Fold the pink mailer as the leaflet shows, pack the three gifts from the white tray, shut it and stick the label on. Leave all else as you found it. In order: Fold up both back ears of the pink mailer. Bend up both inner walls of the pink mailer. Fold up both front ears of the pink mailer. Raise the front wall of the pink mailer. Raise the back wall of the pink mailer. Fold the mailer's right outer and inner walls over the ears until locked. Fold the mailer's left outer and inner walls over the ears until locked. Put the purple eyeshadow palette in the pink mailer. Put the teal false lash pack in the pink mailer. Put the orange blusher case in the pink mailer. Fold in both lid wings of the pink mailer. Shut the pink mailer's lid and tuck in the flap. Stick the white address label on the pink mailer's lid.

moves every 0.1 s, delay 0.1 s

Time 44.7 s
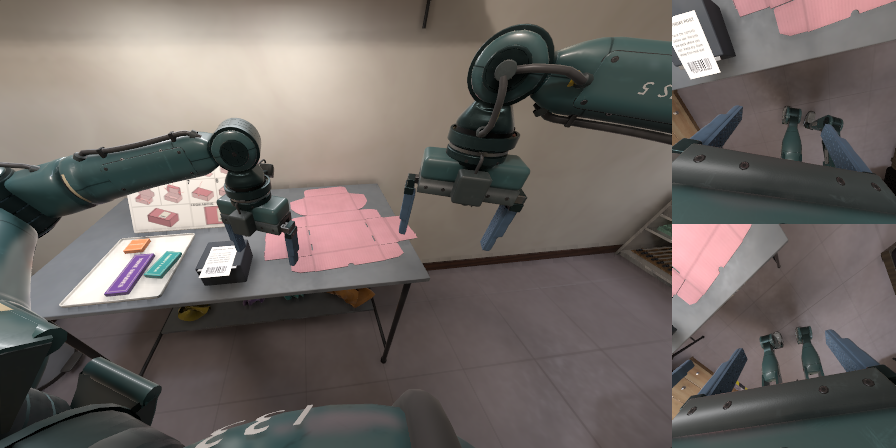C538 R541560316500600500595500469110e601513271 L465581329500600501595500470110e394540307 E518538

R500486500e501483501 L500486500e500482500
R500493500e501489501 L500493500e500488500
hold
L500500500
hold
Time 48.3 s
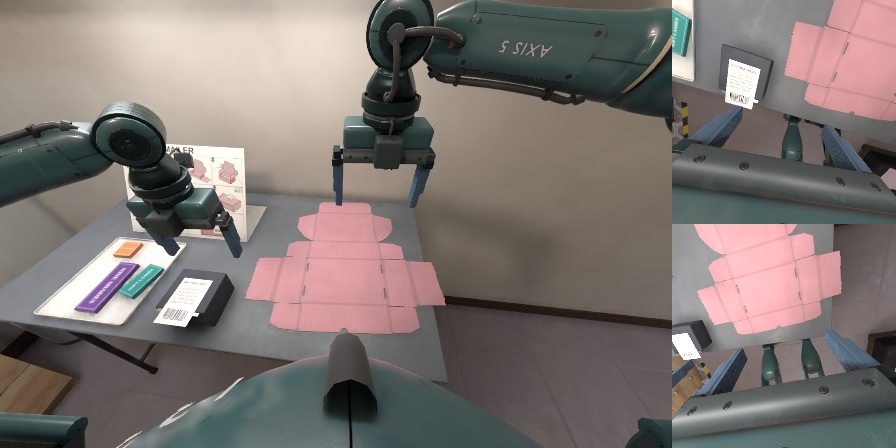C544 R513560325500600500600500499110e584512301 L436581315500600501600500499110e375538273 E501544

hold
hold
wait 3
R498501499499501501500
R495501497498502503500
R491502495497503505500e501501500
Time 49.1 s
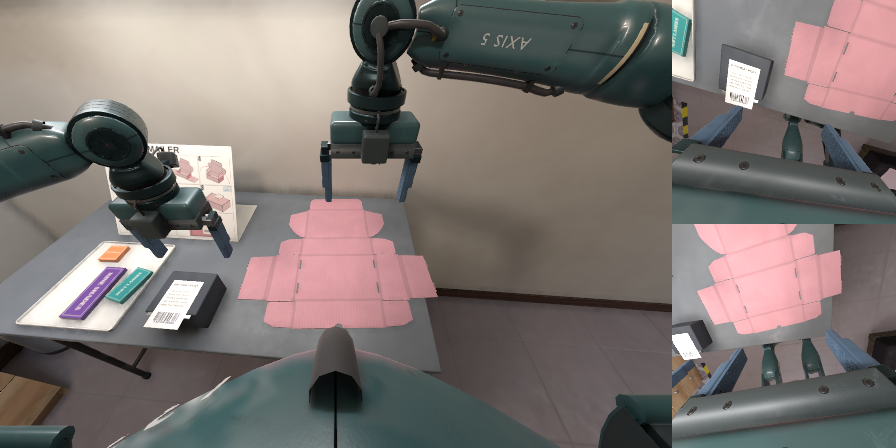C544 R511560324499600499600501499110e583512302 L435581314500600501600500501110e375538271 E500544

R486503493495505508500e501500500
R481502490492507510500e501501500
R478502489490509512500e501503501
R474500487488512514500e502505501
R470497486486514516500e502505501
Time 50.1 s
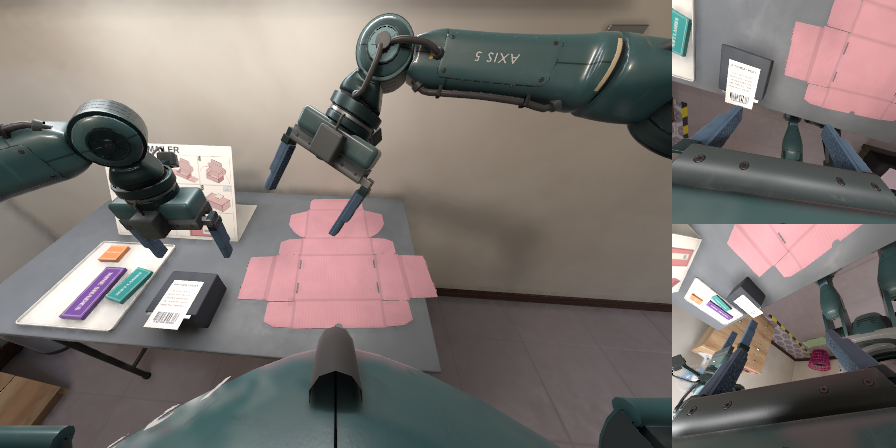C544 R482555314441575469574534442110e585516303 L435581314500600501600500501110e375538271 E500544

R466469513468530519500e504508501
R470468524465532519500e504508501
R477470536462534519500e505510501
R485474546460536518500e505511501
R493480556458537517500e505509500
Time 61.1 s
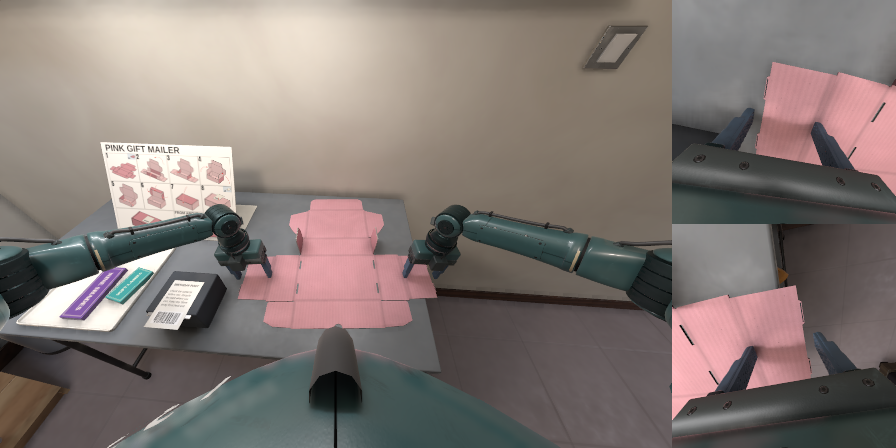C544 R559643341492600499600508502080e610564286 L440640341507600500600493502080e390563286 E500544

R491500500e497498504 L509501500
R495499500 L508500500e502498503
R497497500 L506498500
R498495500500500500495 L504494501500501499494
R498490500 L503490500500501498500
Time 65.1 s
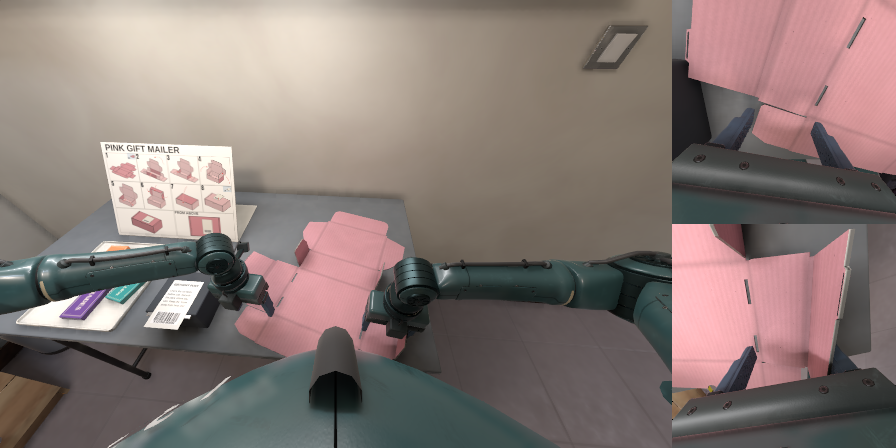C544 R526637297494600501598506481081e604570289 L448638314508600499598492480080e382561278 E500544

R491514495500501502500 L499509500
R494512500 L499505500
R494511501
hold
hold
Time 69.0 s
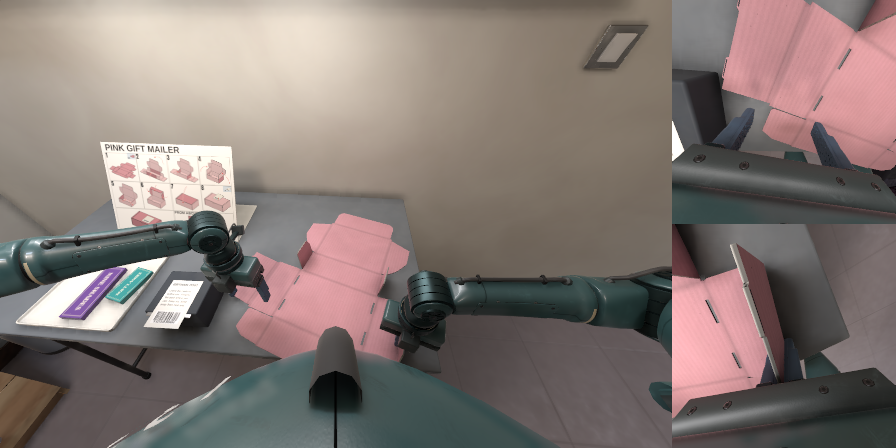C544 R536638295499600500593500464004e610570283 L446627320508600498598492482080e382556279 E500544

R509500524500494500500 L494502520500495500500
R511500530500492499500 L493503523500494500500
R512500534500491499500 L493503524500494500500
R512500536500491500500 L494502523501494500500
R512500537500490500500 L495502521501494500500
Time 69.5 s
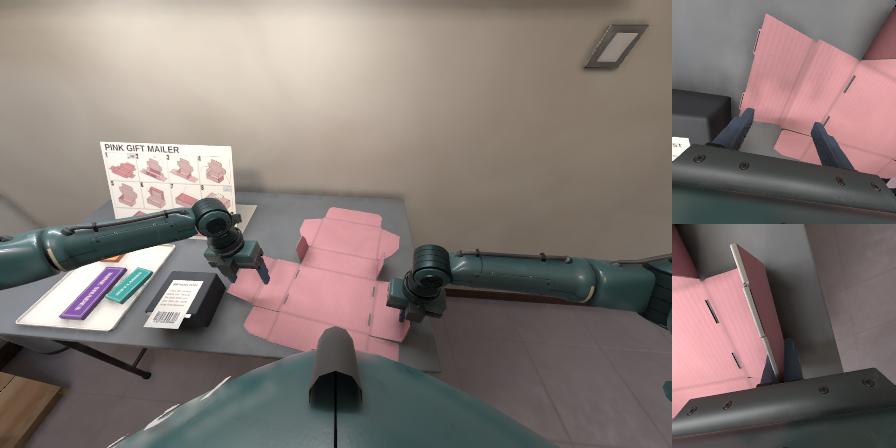C544 R542638311499600499598501479004e611565284 L443628332508600500599492493080e385557283 E500544

R511500537501490499500 L495502517500495500500
R510499536501491499500 L496502514500497500500
R509500533500492499500 L497501511500497500500
R508500529500493500500e492494510 L497501509
R505500522501495500500 L497501508500498500500
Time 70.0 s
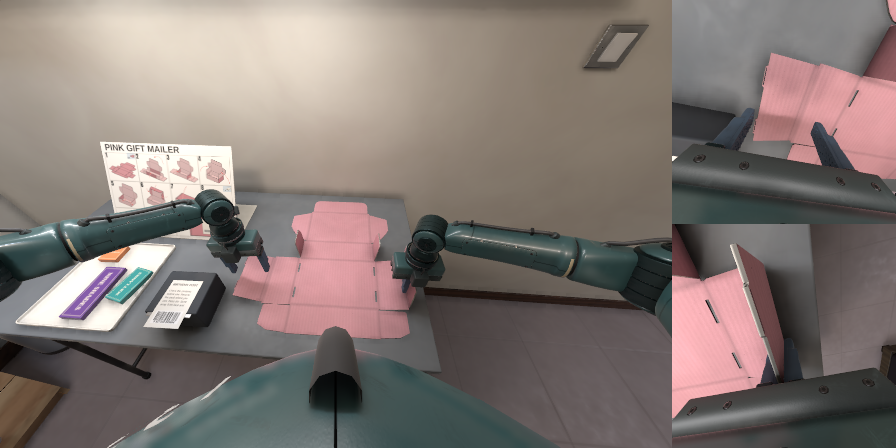C544 R547638330499600499600501497003e608562289 L441629339508600500600492500080e387558285 E500544

R503500515501497499500 L498501506501498500500
R502500508 L500500503
L500500501
hold
R500500500500500500500
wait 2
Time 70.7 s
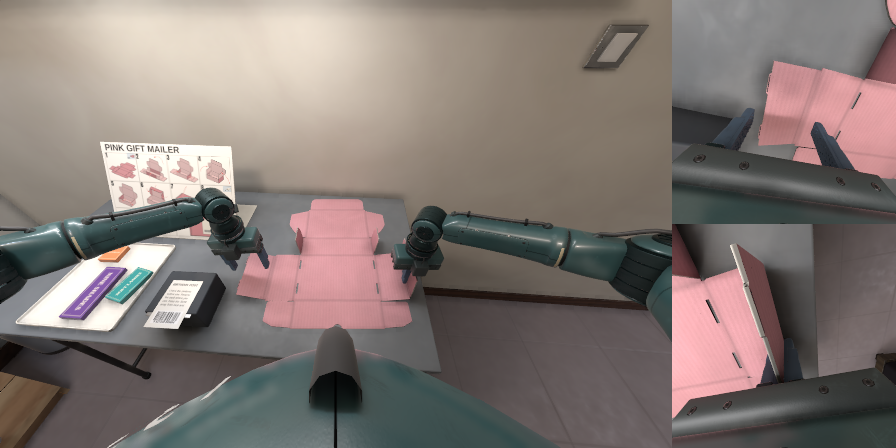C544 R548638334499600499600501500003e606562290 L440629341508600501600492501080e388558286 E500544

L493504501500500500460
L487508501500500500460
L487511501500501500460
L490512500
L494511500
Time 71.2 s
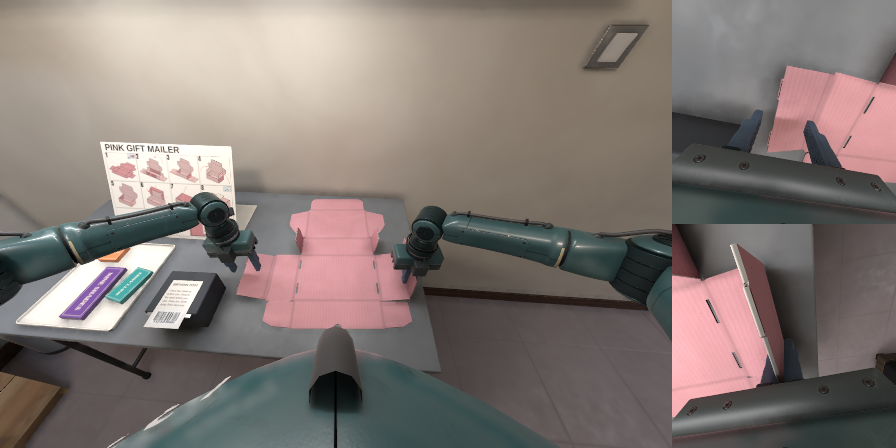C544 R548638334499600499600501500003e606562290 L435633341508600501600492500049e387559284 E500544

L498510500500500499500e501500501
L501508500
L502506500500500500500
L507504500
L511501500
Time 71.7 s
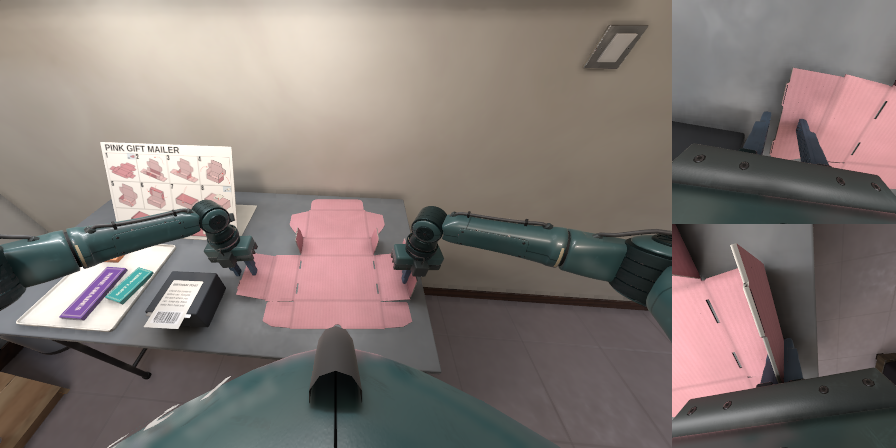C544 R548639334499600499600501500003e606562290 L436637341509600500600491500036e388560285 E500544

L510495500
L507490500500500499500
L507487500
L509486500500500498500
L512484500500500497500
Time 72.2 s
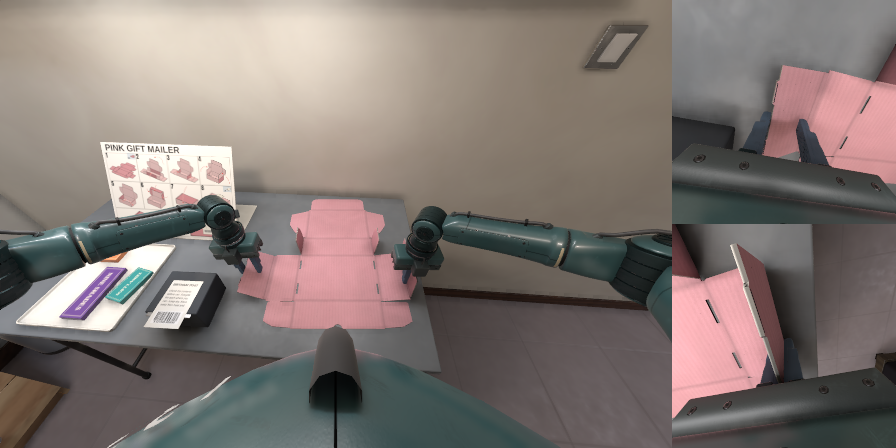C544 R548639334500600499600500500003e606562290 L440632341510599500599490500037e388559286 E500544

R499500500500500499500 L514484500500500495500
R499500501500500495500 L517484500500500493500
R499501501500500490500 L521485500500500491500
R499501500500500488500 L525487500500500491500
R499501500500500488500 L527489500500500491500
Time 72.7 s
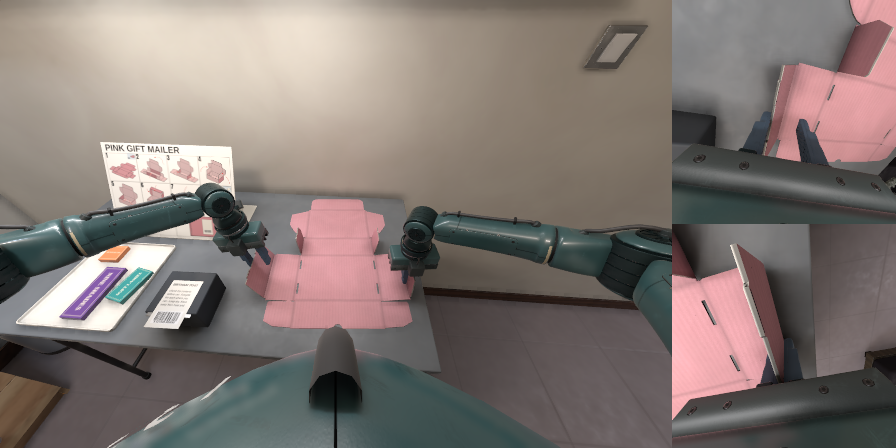C544 R548639334512599499599488500003e602562294 L451624341523597501597477500037e389558286 E500544

R500501500500500488500 L523493500499500494500
R499501500500500489500 L518497500
R499501500500500493500 L511499500
hold
hold
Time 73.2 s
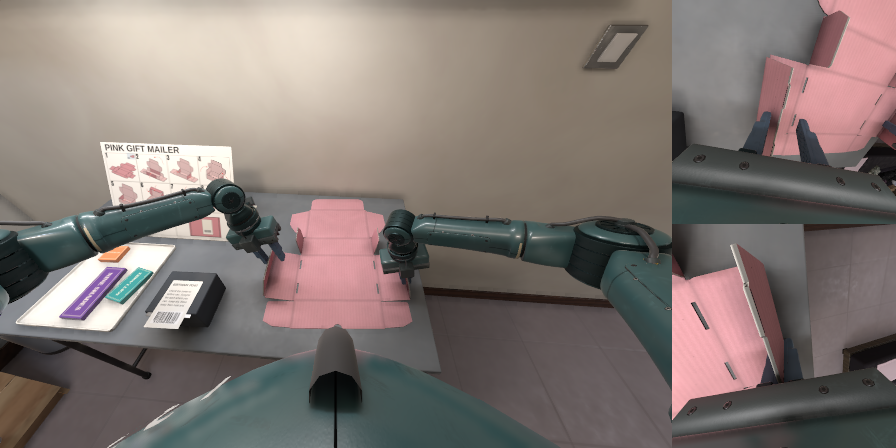C544 R548639334527596500596473500003e596563298 L458621341528596500596472501037e391559289 E500544

hold
R500501500500500514500 L494498499
R500501500500500528500 L487494497
R502499499500500533500 L483491495e487491490
R501499500500501533500 L482490493
R500499501501501533500 L485492487500500501500
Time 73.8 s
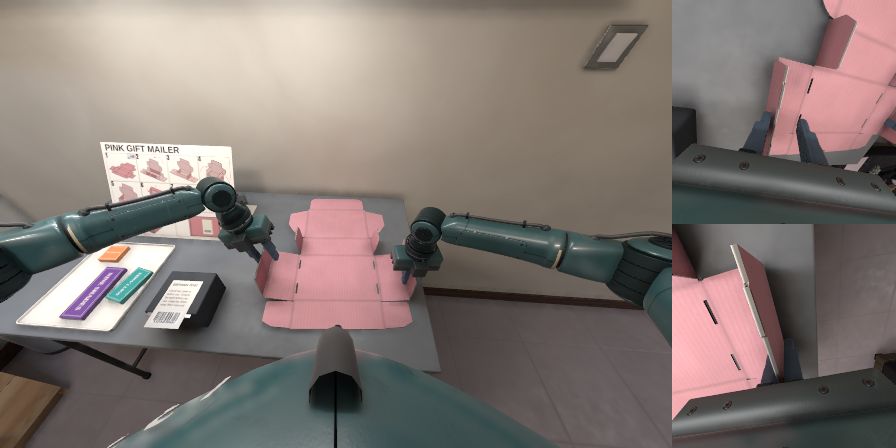C544 R548639334487599499599513501003e612564284 L452618340528596500596472501037e386556284 E500544

R501499501501501533500 L492494480500500503540
R502499501500501533500 L500497477500500504540
R502499501501501531513 L506500477500500504538
R501499501501502519500 L509502477500500505500
R502499501501502507523 L510502477500500505500
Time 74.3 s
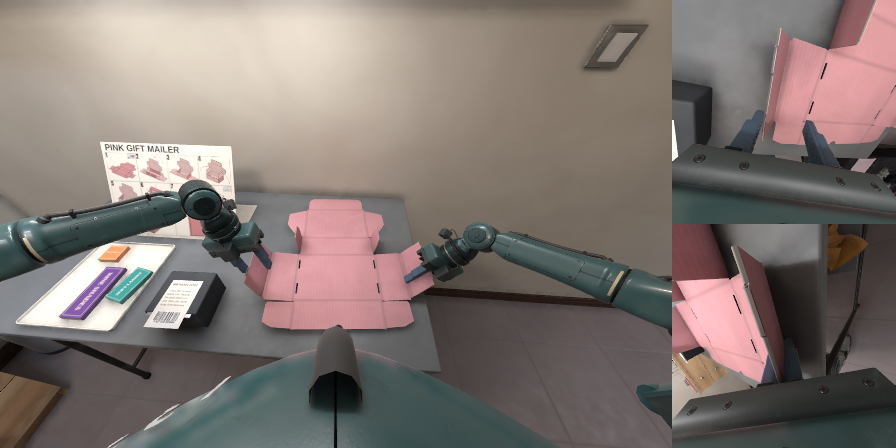C544 R549639334434575499575566500007e618570272 L451617329522598501598478500064e382554280 E500544

R510496500e505494497 L510503478499500504500
R518493499500500500515 L510506478499500504500
R519489498 L511511482500500505500
R514487492 L510517487500501505500
R507491475 L509521491500500504500e511506510
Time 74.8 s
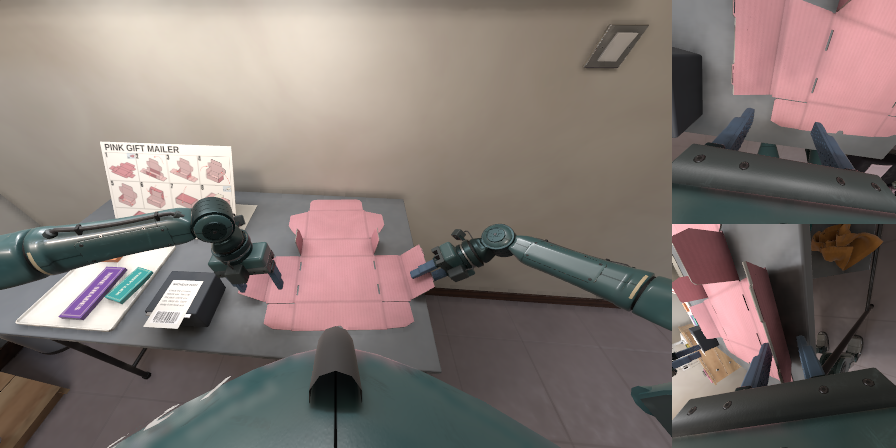C544 R556634334431573500573569500036e622566268 L457621318513599500599487501080e385557283 E500544

R501497458499500498540 L508522494500500504500e510507509
R495500454499500489540 L506522497
R488500459499499480536 L504523498
R478500475499499473500 L503519499
R472501491499500469500 L502515499
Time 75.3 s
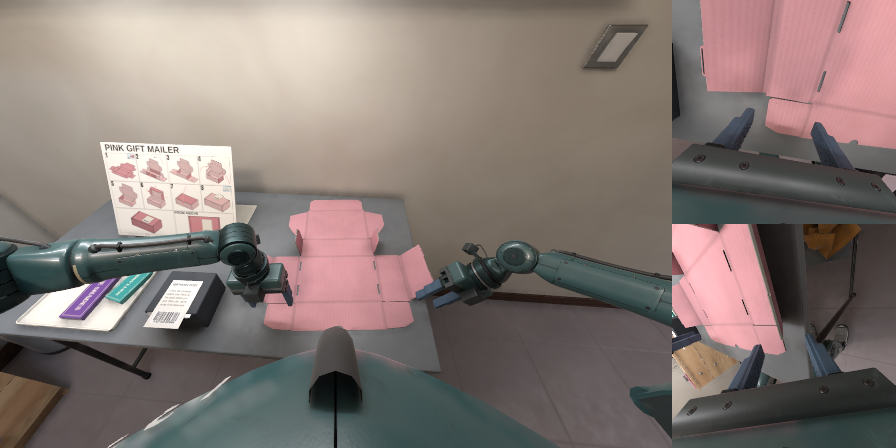C544 R553633313449586499586551500067e627559262 L460633315508600500600492500080e390562286 E500544

R470505500500501470500 L501512500
R472510502500501473500 L500511500
R480514501500501482500 L500509500
R490516501501500493500 L500507500
R497516499 L501505499
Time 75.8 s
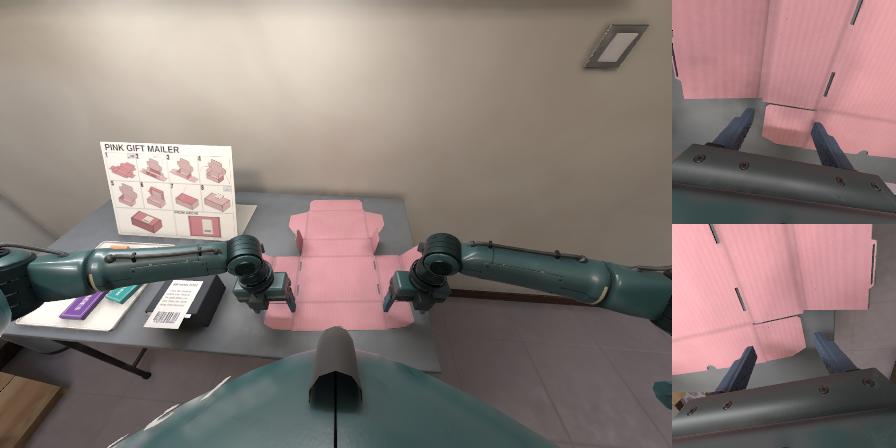C544 R540638312492600500600508499080e612568282 L461639315508600500600492500080e391565286 E500544

R498512500500500500500 L501504499
R499507500 L500503500
hold
hold
R497502501500499501500 L505502497500499500500
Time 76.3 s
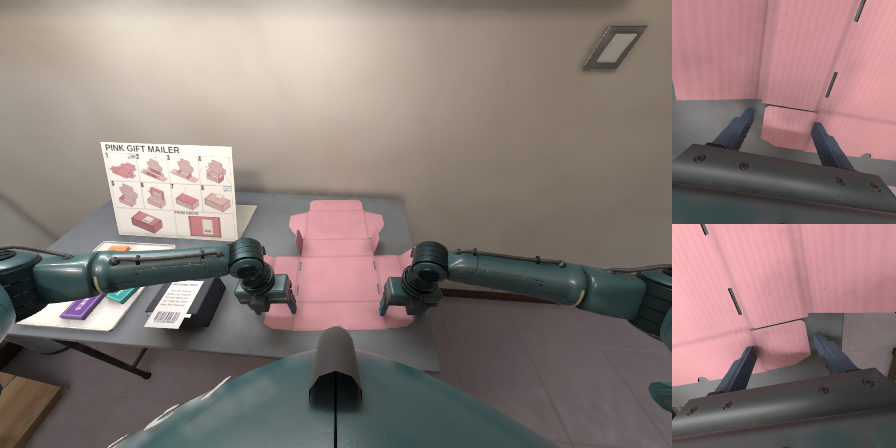C544 R539642312493600500600507500080e611570283 L461640315508600501600492500080e391565286 E500544

R495502503500497502500 L510501494500498499500
R493501503 L512500494499498499500
R493501503 L508500497499499499500
R495499502 L504498500
R496496501500500502494 L502495500500500499495
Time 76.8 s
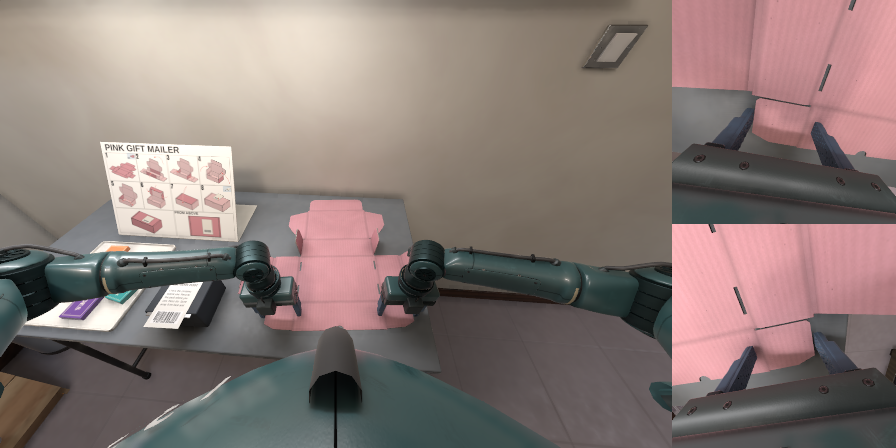C544 R538641313494600499600506502081e609570284 L465640313507600500600493502080e393567287 E500544

R497491500 L501490501
R497487500500499503489 L502487500500500498484
R497484500500499504500e505490500 L503484500500500497500
R493481500500499505487 L507482500500501495487
R491481499500500505500 L509481501500501494500
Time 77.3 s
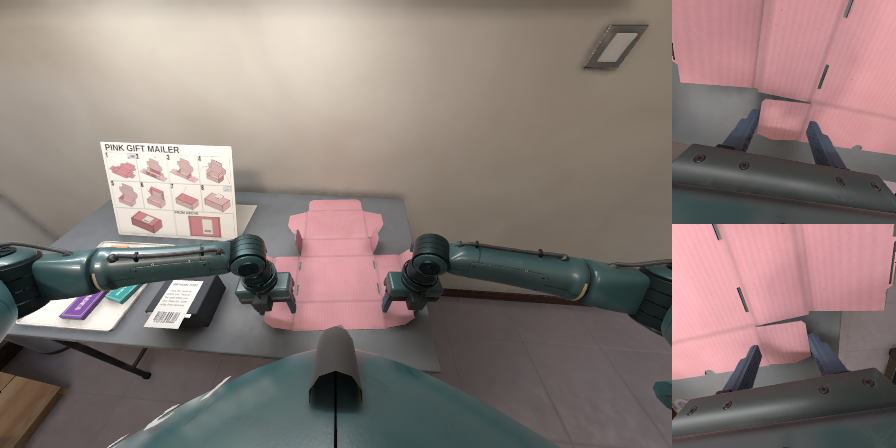C544 R539636313492600499600508502062e612566283 L463634313508600500600492503062e391563286 E500544

R486481499500500507487 L514480501501501493487e498492501
R483483499500500509500 L516483501501500492500e498493501
R482483500500500510491 L517484501500500491490
R480486500500500510500 L519486501500500490500
R477491500500500510495 L522491501500500490495
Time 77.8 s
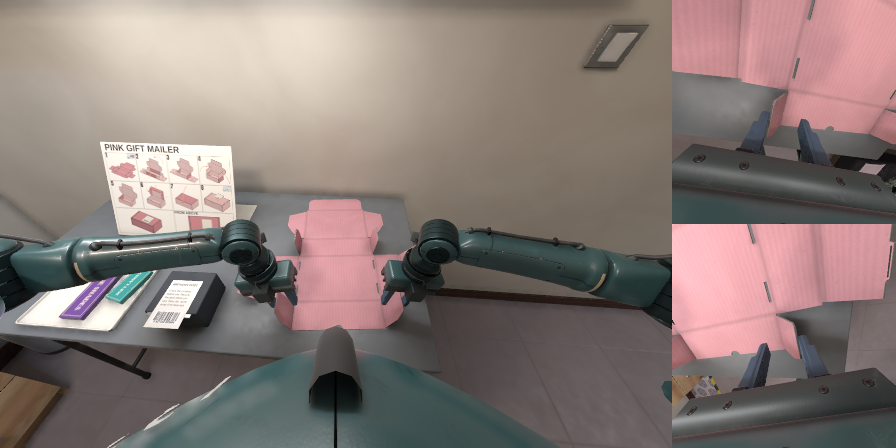C544 R531626313479598499598521502038e612565284 L471624314521598501598479502037e390561287 E500544

R476498499500500510500 L524498500500500490500
R476504500500500509500 L524503500500500491500
R479511500500500509500 L521510500500500491500
R483518500500500509496 L518517500500500491496
R488522500500500508500 L512522500500499492500
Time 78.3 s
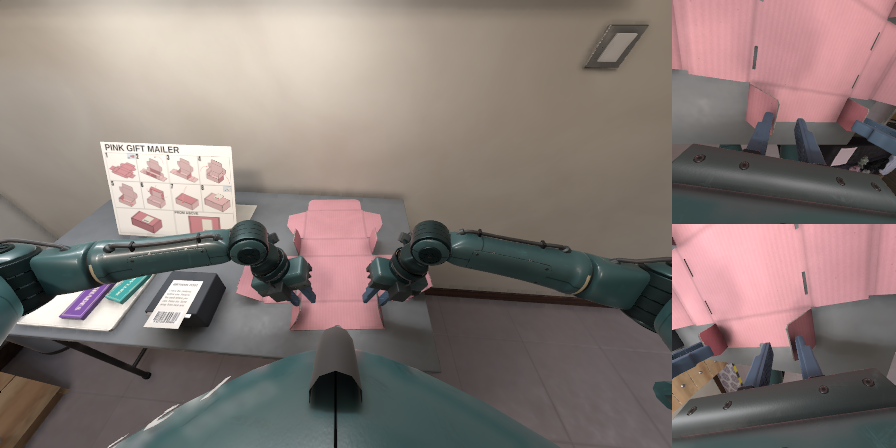C544 R519628313462593499593538502029e609571283 L483626314538592501592462502028e393567287 E500544

R493522500500500507500 L507523500501499493500
R498519500500500505500 L503519500501500495500
R501515500500500503500 L500514500500500497500
R502510500 L499509500500500498500
R501503500 L498503500
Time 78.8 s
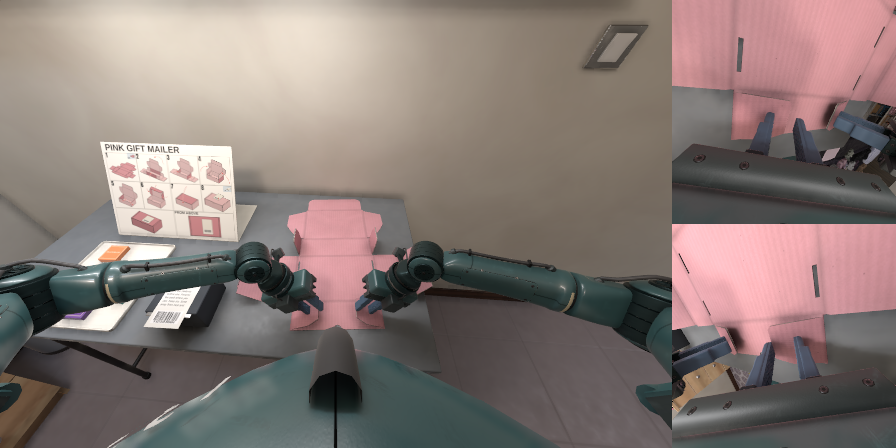C544 R516637313453588499588547502028e609575280 L486636314547588501588453502028e393572284 E500544

R503488500 L496487500
R506475500501498500500 L494472500501502501540e493483503
R508468500505490497500e509480504 L494470500508514506540
R510469500509481494540 L494476500516527510540
R513475500512472491540 L493480500519534512540
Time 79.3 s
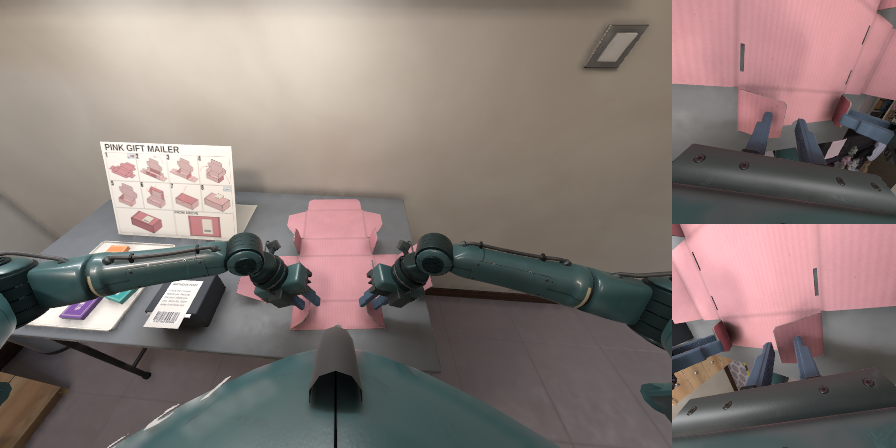C544 R519627313456590499589544513028e612568282 L483626314542591503590458485042e391564286 E500544

R512482500514466488540 L491484500519537514540
R500488501513463488540 L490486500517539516540
R487493501511462488540 L488487500515539517535
R480500501510462488540e467493531 L486489500513539517500
R478504501509462488540 L485493500511540517500
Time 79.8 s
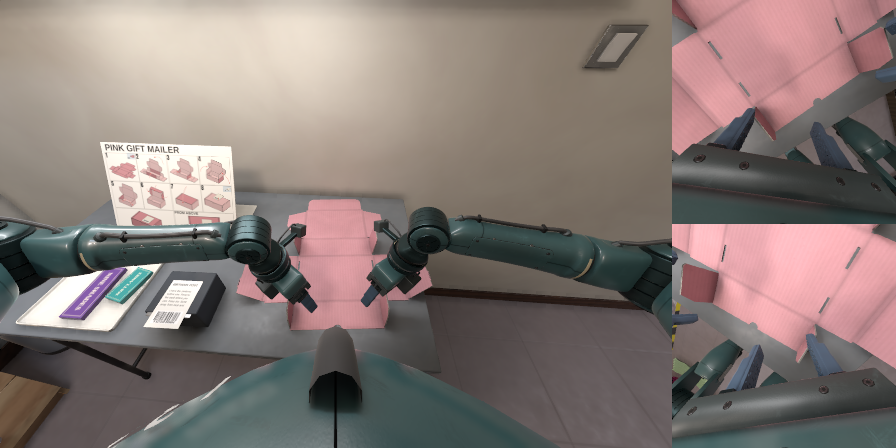C544 R519620313477597499564516575070e603562293 L478617314519598511560497420087e395555293 E500544

R480509501506461488536 L486500501509540518500e509483511
R482514501504462488500 L488509501506538518500
R485522501503469490500 L492519500503523512500
R487530500502477493500 L496526499501508504500
R490532499501488496500 L499523499
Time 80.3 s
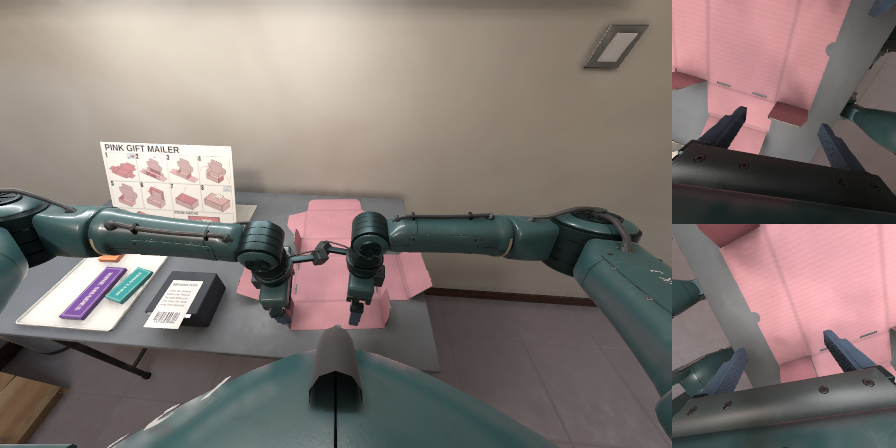C544 R510628313498600500505500600110e584563303 L472622314500599517503517401099e399552297 E500544

R493531500500496499500 L500516500
R497524500 L500508500
R499518500
R500513500
R500511500
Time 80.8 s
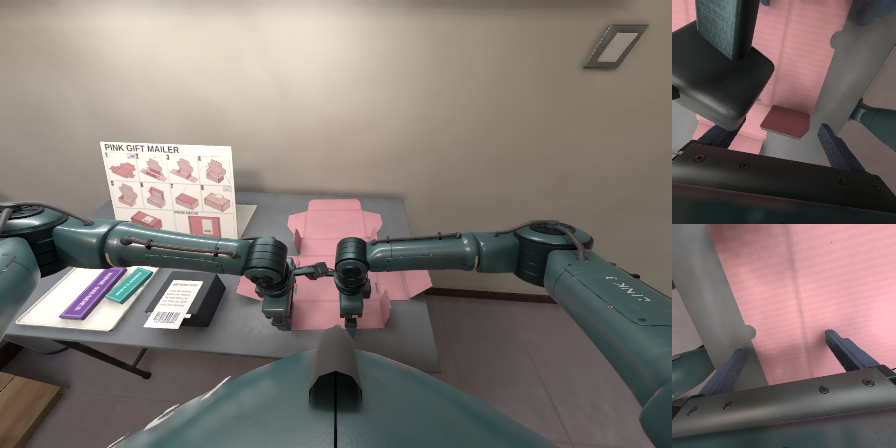C544 R507642313500600500497500600110e580569303 L471628314500599517502517401099e400555297 E500544

R500513500
R501517499
R501517499
hold
hold
hold
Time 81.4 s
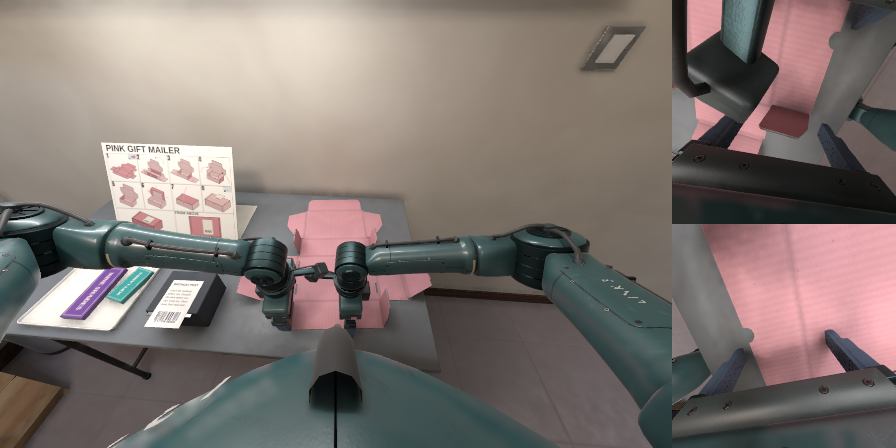C544 R507642314500600502498498600109e580570303 L471628314500599517502517402099e400555297 E500544

hold
hold
L500501503
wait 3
L497501509500500500496
L495500515500500500490
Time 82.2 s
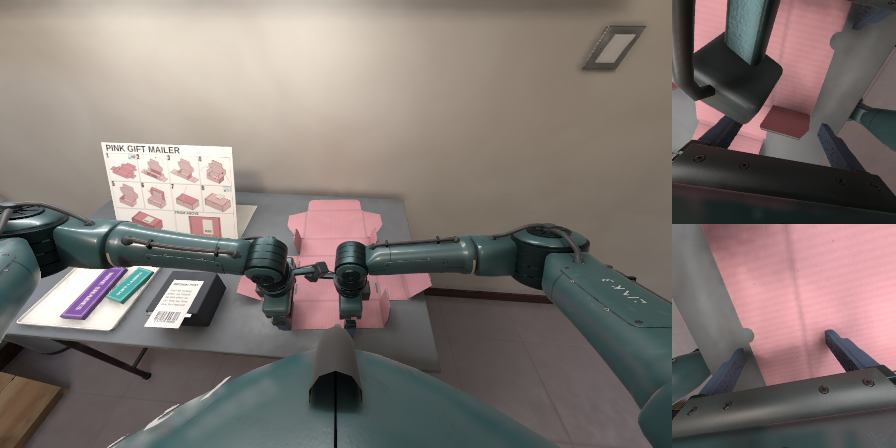C544 R507642314500600502498498600109e580570303 L471628315500599517502517402099e400555297 E500544

L497495515
L499490513500500500497
L499487516
L499487520500499500497
L499489524501499500500
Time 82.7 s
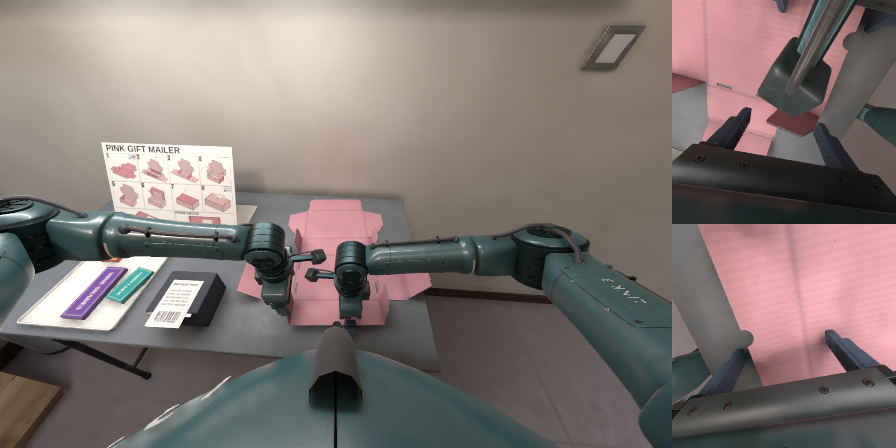C544 R507642314500600502498498600110e580570303 L470623321500599516502516401085e399552298 E500544

R501517499 L499492527
R501517503 L499495529e506492505
R501517507498501500487 L499499529
R501517511 L499503526500500500500
R501517514498501500473 L499506523
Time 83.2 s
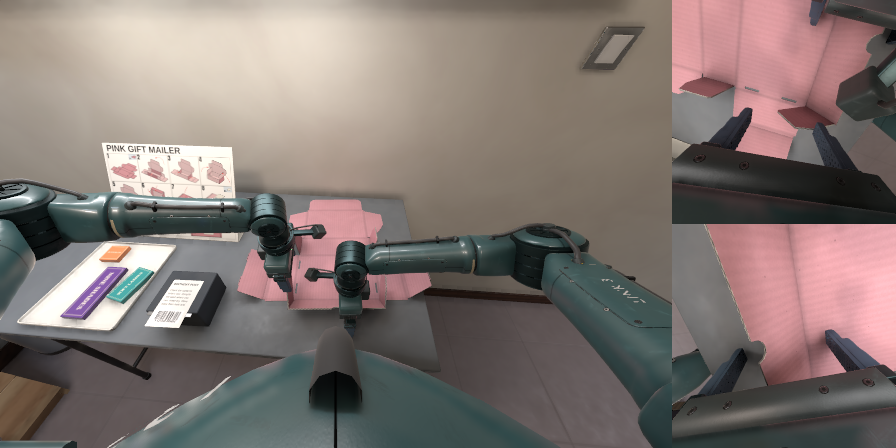C544 R507642315500600502498498600105e579570304 L470619334500599516503516401085e402549301 E500544

R501517512e496503500 L499506515500500500500
R501517511497500500479e496503500
R501517510e496503500
R501517508497500500486e496506499 L499503505500500500515
R501517510e496507498 L499496514497500500500
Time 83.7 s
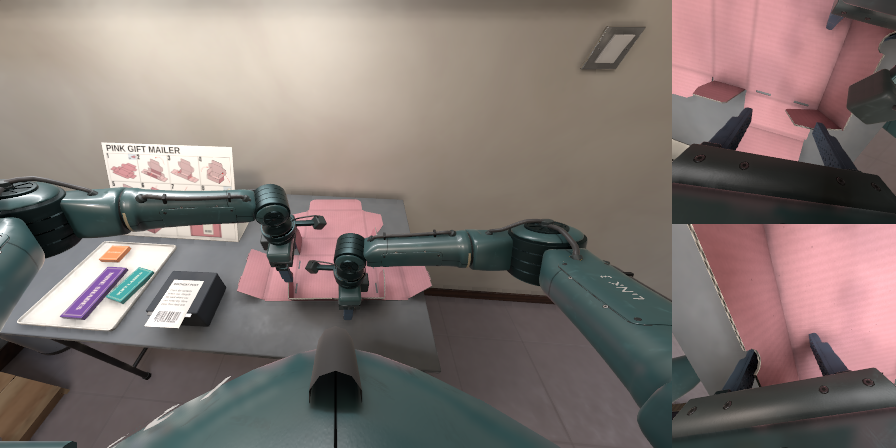C544 R506642320500600503498497600063e578568305 L470619338500599515503515401085e403549301 E500544

R501517508496500500485 L499488526494500500500
R500502502499500500500 L500504497500500500500
R500502499499500500507
hold
hold
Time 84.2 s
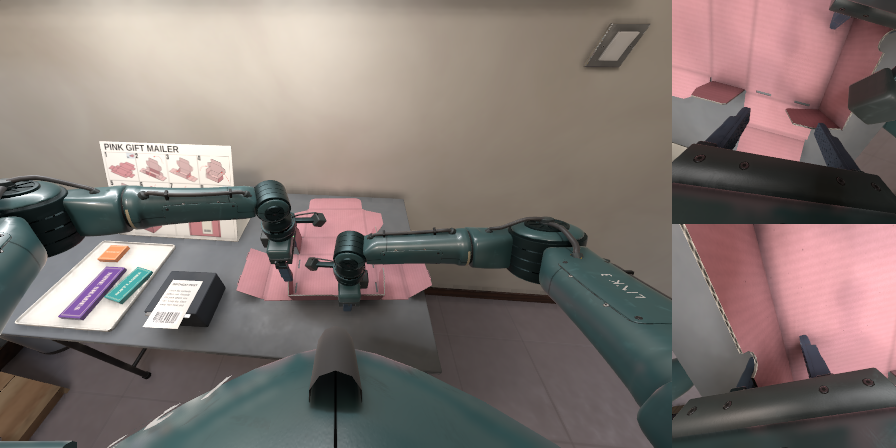C544 R506642321500600505498495600051e578568304 L470619339500599513503513401099e404549300 E500544

hold
hold
R501504501496501500500 L500493512498500500500
R501507503494501500491 L500486526494500500500
R501508504496501500500 L501491538492501500500
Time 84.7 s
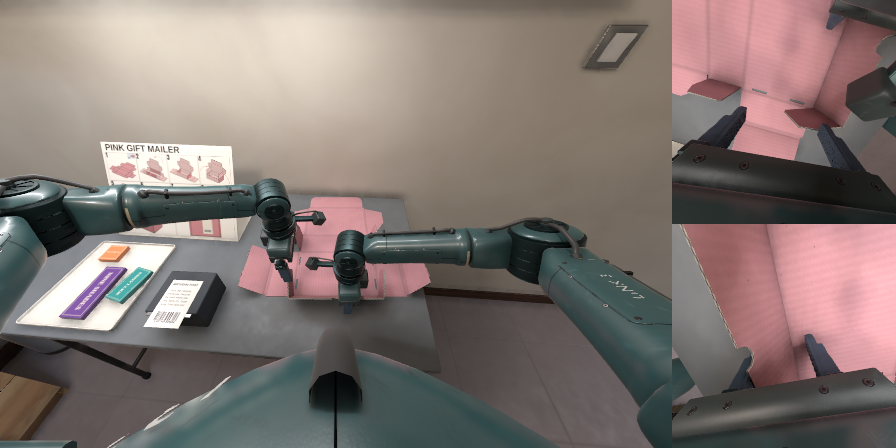C544 R506642322500600501499499600056e578568304 L470616342500599510503510401100e406547302 E500544

R501508505 L500500547491501501500
R501508503498501500490 L500505545491501501500
R501508504 L501508537493500500500
R501508502 L500511532494500500500
R501509502498500499491 L500514527494501500500
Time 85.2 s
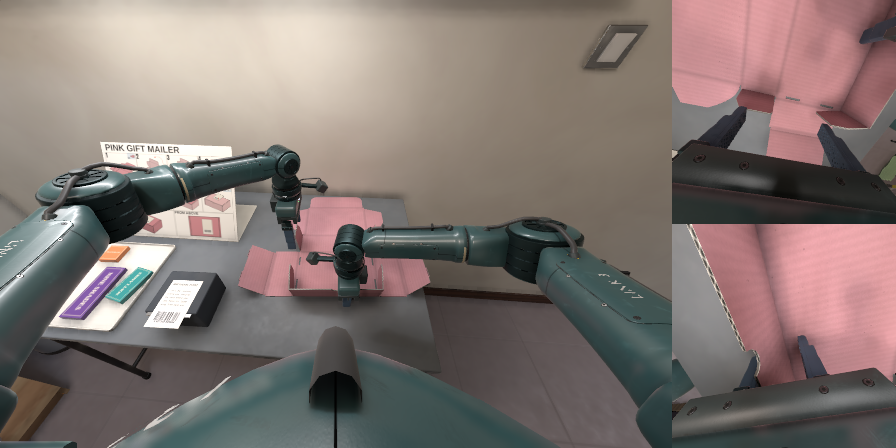C544 R506642324500600500500500600039e577568304 L469616364500600494502494400100e427551309 E500544

R501511502 L500521515494501500500
R501513498 L500527504495500501500
R501515498 L500524500496500501500
R502517498497500500500 L500517500498500500496
L500509497499500500500
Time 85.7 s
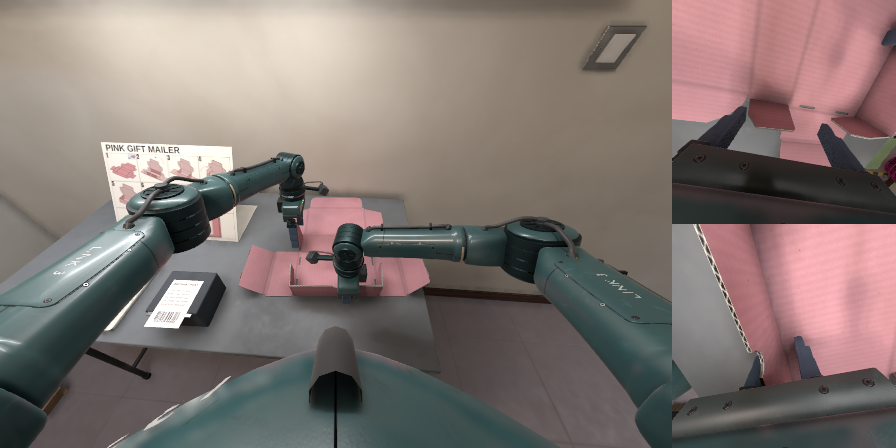C544 R506642325500600502500498600030e576568305 L470627369500599483501483401100e442558310 E500544

L499503493499500500490
L500497491
L500492488499500500496e478491501
L501490484
L500490480497500500497
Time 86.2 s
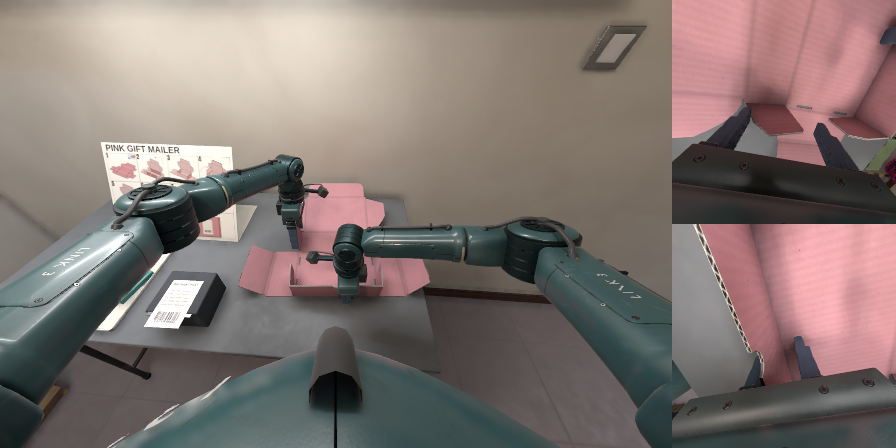C544 R506642325500600502500498600030e577568305 L469624366501599486501486401088e432554310 E500544

L500492476
L500494474
L500497474
L500500475
L500503477498500500500
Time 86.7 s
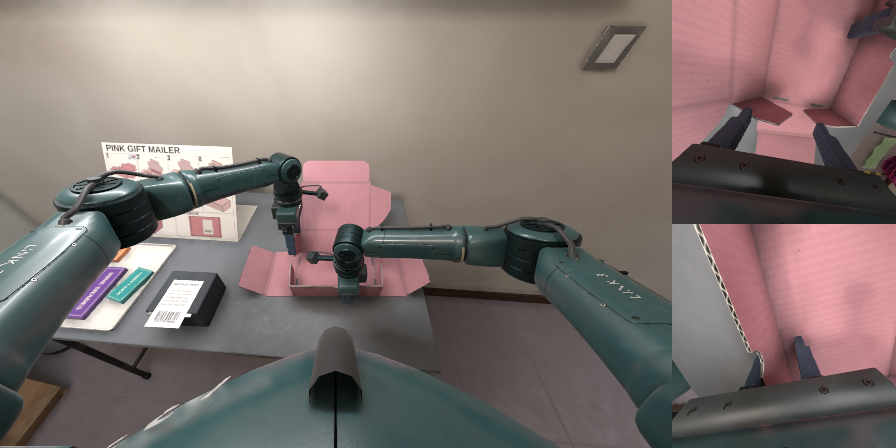C544 R506642325500600502500498600030e577568305 L470619354500599485501485401086e419552308 E500544

L500505479500500500497
L500508483503500500500
L499510486505500500491e486498495
L499511489506500500500
L500511492506500500497
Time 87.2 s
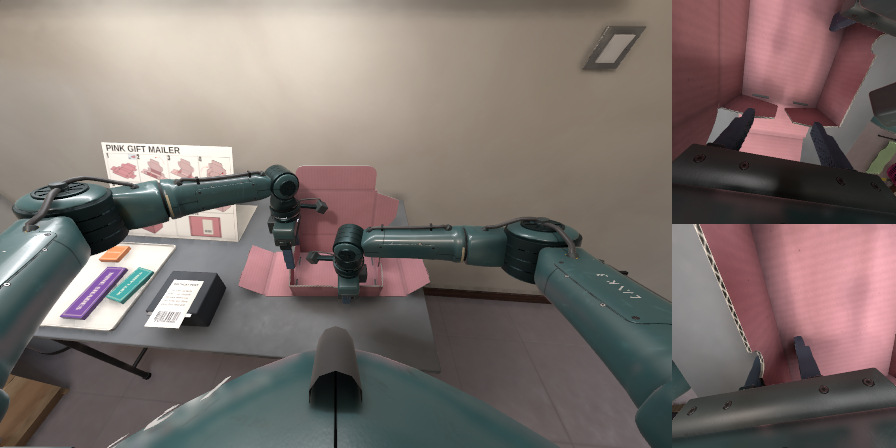C544 R506642326500600502500498600030e577568305 L470622344500600493501493400076e411552304 E500544

L500511496
L500514497499500500489
L500516497
L499515497
hold
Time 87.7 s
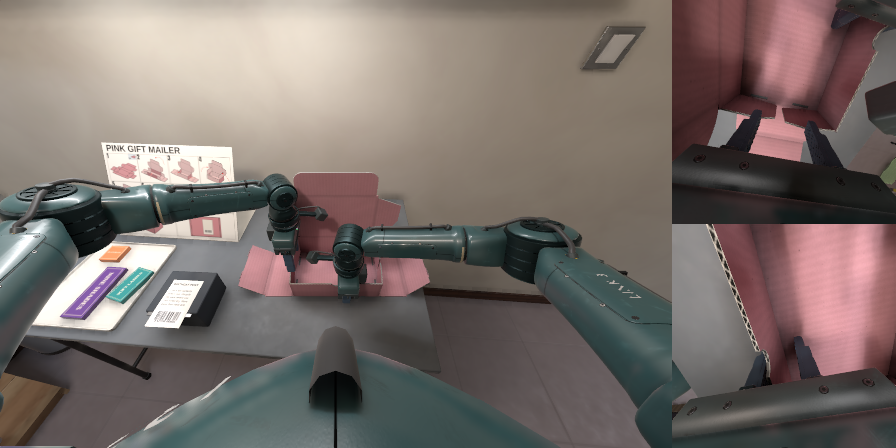C544 R506642326500600502500498600030e577568305 L470623344500600498501498400061e410552304 E500544

hold
R502501498
R503483498
R502458499
R504444501499502501484
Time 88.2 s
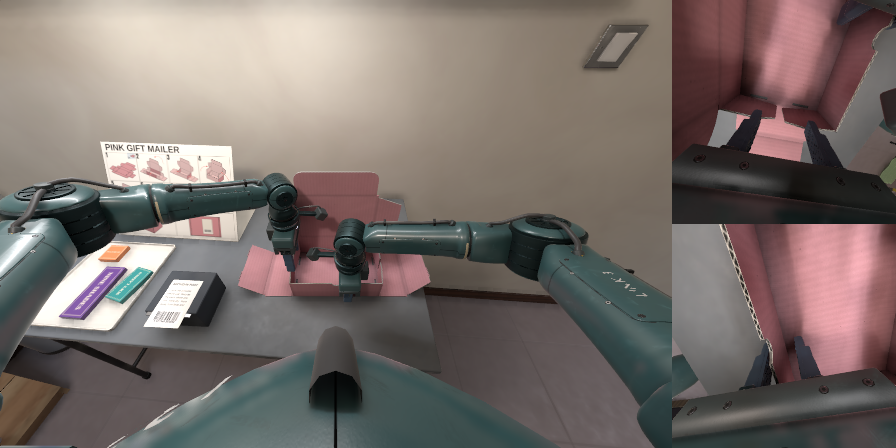C544 R507633324500600499500501600030e579564305 L470623343500600497501497400061e410552303 E500544

R515451507500510504500e524474499
R528464513501519507500
R538480517500527511500
R543493520499533514500
R545499521498535515500
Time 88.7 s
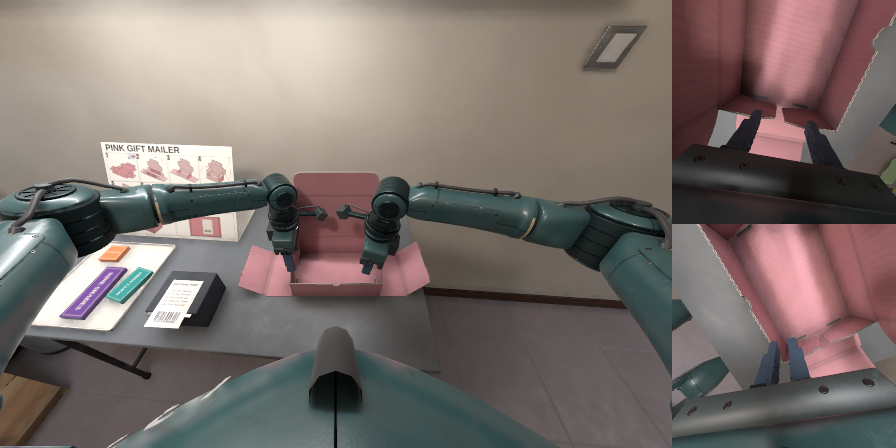C544 R523616331484599503539504592014e600557297 L470623343500600497501497400061e410552303 E500544

R545500521497534515500
R544500521495534515500
R545500521493534516500
R546502519492533517500
R546505517491532517500e521498472
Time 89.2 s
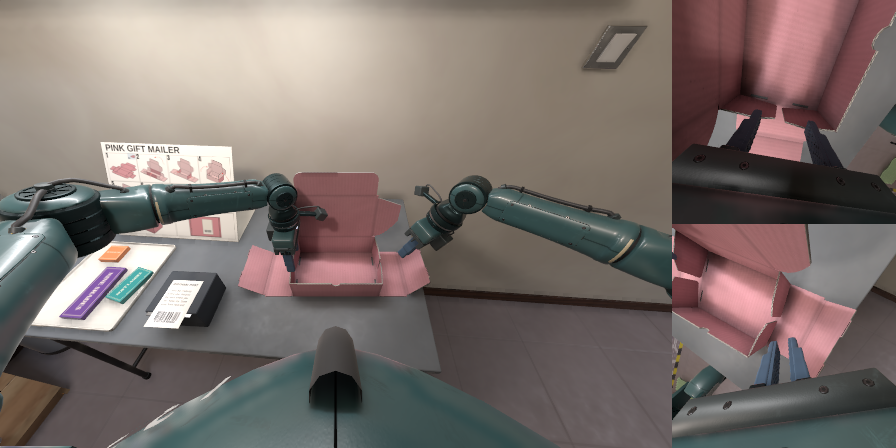C544 R548616342460591511582531549014e618559279 L470623343500600498501497400061e410552303 E500544

R545510515489531518500
R544516512488528517500
R540525510490521513500
R532534508494513508500
R514537505497506504500
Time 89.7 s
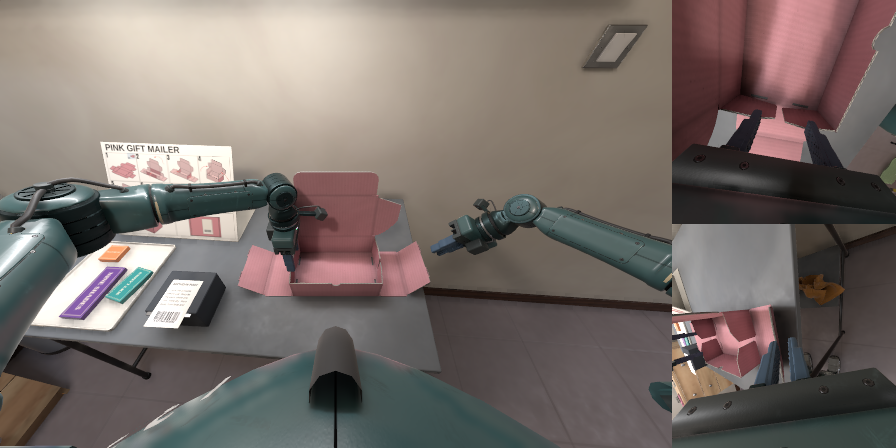C544 R570627348443580517581558502014e623562269 L470623343500600498501498400061e410552304 E500544

R496533503
R483520501
R477507501
R476498501
R478494501500500499508e498496506
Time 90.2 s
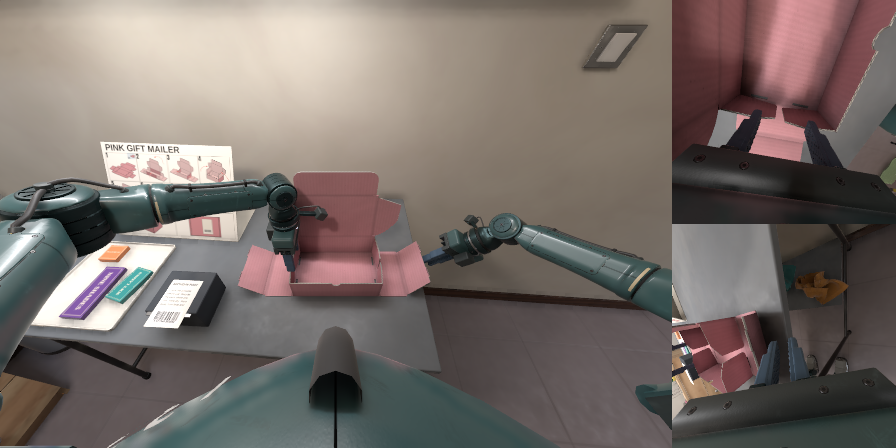C544 R562635349442580518581559500014e620567272 L470623343500600498501498400061e410552303 E500544

R481494501501501500500e499495505
R483495501503502500520
R483493501505504500500
R485489501507505500518
R485486501507505498500
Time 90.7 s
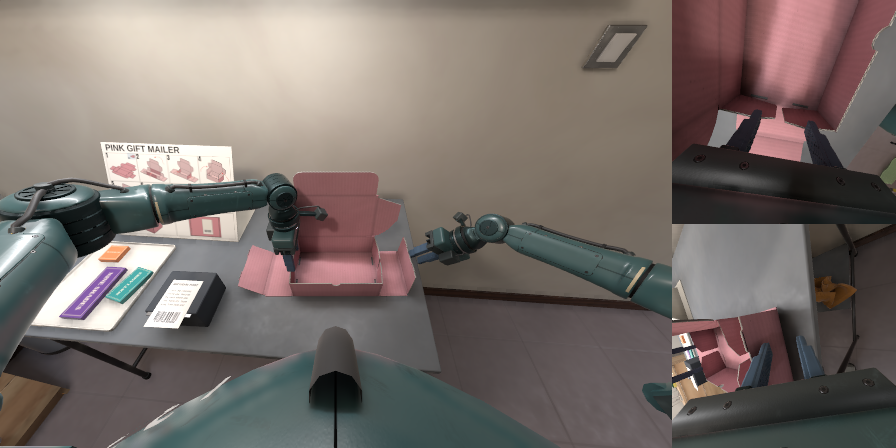C544 R553630349444578527581558500044e621564272 L470623343500600498501498400061e410552304 E500544

R483485501507505497518
R480485501507505498500
R478486501507504499513
R475489501507504500500
R473492501506504501500
